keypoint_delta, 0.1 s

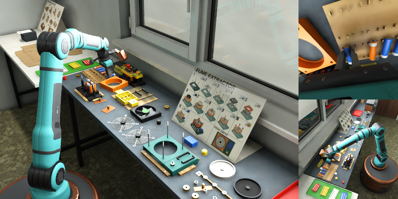R -279 872 1860, 14 98 10, -57 0 82, 17. Base. Camera 894, -1 49 87, 100 2 0

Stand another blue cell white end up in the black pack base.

R499491500490500514509500487 B500500500
